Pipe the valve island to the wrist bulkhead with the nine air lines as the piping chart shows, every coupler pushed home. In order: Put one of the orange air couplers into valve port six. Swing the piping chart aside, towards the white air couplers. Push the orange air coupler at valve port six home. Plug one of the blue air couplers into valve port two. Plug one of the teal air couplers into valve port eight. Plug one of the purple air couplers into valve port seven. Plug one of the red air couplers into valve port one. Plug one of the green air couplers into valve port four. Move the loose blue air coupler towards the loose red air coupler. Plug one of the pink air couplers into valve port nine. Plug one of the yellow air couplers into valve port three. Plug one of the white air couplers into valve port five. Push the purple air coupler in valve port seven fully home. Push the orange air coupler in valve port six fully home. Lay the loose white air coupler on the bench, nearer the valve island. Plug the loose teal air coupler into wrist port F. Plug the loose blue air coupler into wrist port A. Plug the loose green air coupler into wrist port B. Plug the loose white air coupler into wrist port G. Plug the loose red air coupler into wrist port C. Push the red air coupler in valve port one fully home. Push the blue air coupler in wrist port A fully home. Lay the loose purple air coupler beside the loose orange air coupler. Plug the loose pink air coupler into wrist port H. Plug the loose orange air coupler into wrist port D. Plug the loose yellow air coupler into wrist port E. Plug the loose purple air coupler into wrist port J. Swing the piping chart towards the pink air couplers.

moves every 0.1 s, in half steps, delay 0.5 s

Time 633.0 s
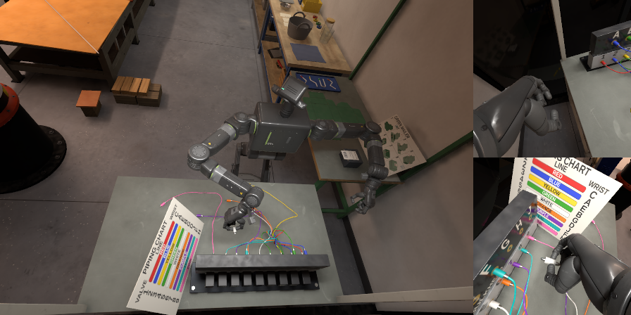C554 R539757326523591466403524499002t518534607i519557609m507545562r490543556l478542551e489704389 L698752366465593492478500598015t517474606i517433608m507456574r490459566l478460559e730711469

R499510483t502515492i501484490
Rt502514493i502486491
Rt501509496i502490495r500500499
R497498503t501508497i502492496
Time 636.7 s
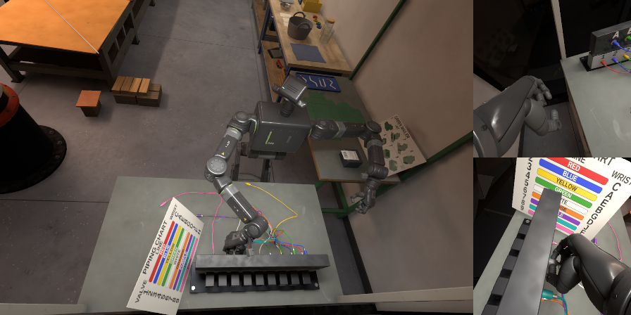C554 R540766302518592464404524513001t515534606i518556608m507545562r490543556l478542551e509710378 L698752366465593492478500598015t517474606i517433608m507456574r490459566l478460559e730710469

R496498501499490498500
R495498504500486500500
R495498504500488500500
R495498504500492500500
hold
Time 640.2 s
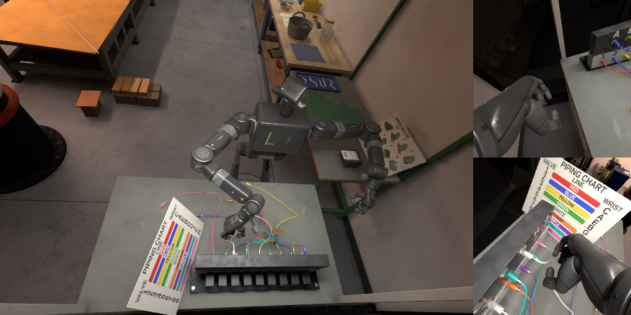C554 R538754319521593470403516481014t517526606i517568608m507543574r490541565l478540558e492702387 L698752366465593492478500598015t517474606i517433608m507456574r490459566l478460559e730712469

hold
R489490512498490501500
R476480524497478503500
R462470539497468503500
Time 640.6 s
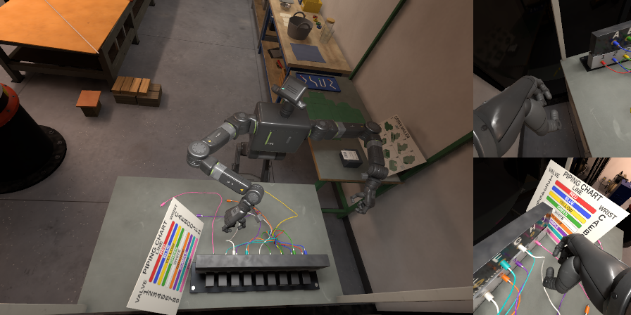C554 R538752325521594472405512471014t517526606i517568608m507543574r490540566l478539560e488701390 L698752366465593492478500598015t517474606i517433608m507456574r490459566l478460559e730711469

R457466545497462503500
R455466549497460503500
R455466549497460503500
R454464548497460503500
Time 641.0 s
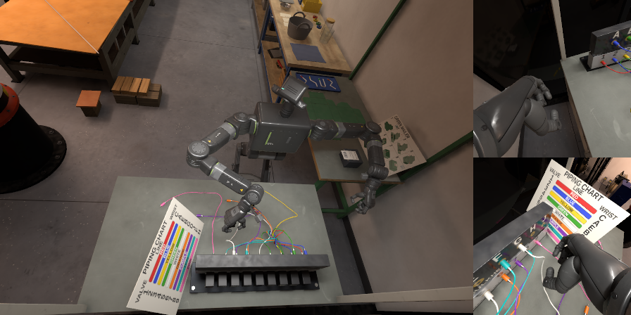C554 R538751325521594472406512469014t517526606i517568608m507543574r490540566l478539560e487701391 L698752366465593492478500598015t517474606i517433608m507456574r490459566l478460559e730711469

R455464546497458503500
R456464548497458503500
R456466548497460503500
R456466548496460501500
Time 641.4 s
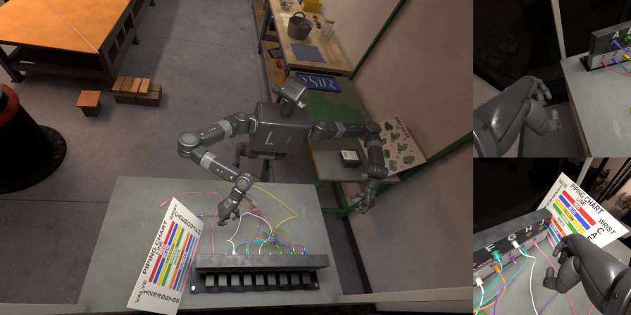C554 R531745333525594476416509447014t517526606i517568608m507543574r490540566l478539560e475700403 L698752366465593492478500598015t517474606i517433608m507456574r490459566l478460559e730711469

R457466545496458501500
R455466546496458501500
R457464545496458501500
R458466547496460501500
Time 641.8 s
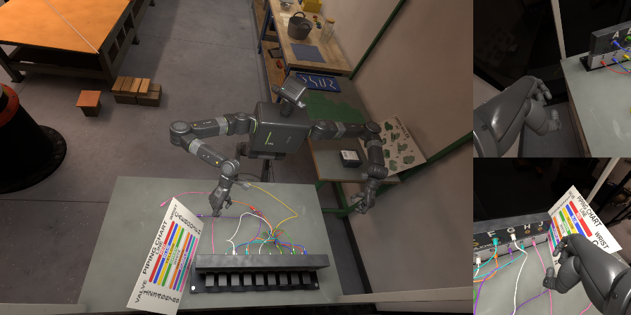C554 R522739343530594481434506426014t517526606i517568608m507543574r490540566l478539560e463702420 L698752366465593492478500598015t517474606i517433608m507456574r490459566l478460559e730711469

R458466544496460501500
R465472536497466500500
R474480526497474500500
R487488513
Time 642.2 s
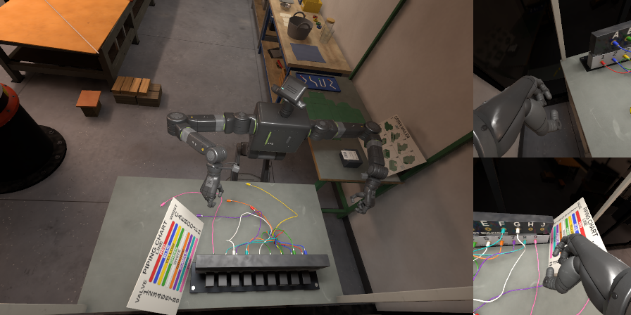C554 R514732353533593487457503410014t517526606i517568608m507543574r490540566l478539560e457707438 L698752366465593492478500598015t517474606i517433608m507456574r490459566l478460559e730711469

hold
hold
hold
hold
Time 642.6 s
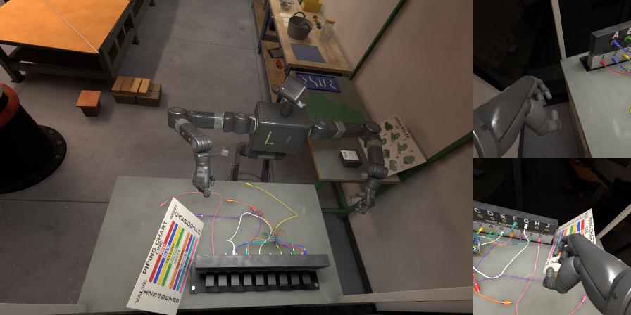C554 R506726362535593493481500402014t517526606i517568608m507543574r490540566l478539560e455711451 L698751366465593492478500598015t517474606i517433608m507456574r490459566l478460559e730711469

hold
R501500494
hold
hold
hold
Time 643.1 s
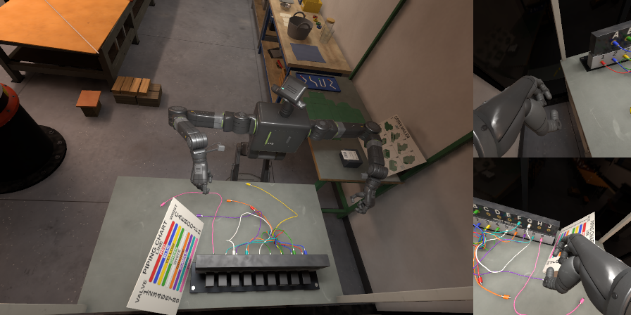C554 R505724364536593494487499401014t517526606i517568608m507543574r490540566l478539560e455712454 L698751366465593492478500598015t517474606i517433608m507456574r490459566l478460559e730711469

hold
B498496500
B493485500
B486471501
B480460501
R482504507 B478454501
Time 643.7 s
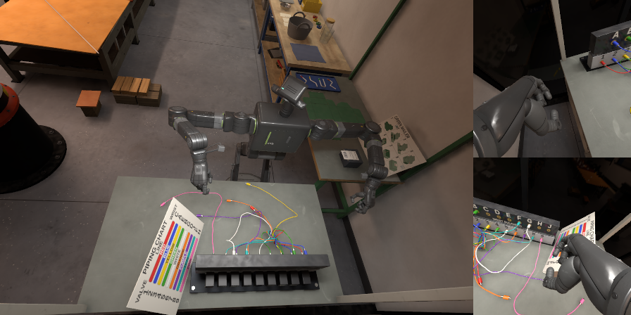C554 R505724363536593494487499401014t517526606i517568608m507543574r490540566l478539560e455712453 L698752366465593492478500598015t517474606i517433608m507456574r490459566l478460559e730711469

B479457500
B483466500
R513496494501498502500 B491482500
hold
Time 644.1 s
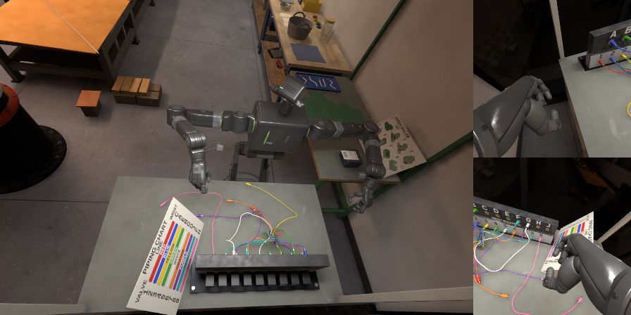C554 R501724365535594495487499401014t517526606i517568608m507543574r490540566l478539560e449712456 L694753368464593493478499597015t517474606i517433608m507456574r490459566l478460559e724711472

hold
hold
hold
hold
